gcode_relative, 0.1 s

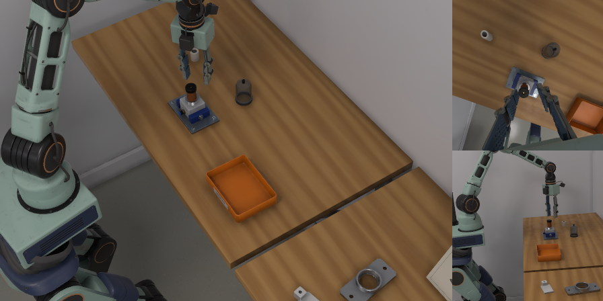R 524 43 147, 0 0 -100, 47 -88 0, 48. Camera -272 -1069 1499, 39 49 -78, 76 -65 -3

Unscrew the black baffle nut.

G91 G1 X-6.6 Y3.1 Z-8.1 A0.0 B0.2 C-7.6 S47.8
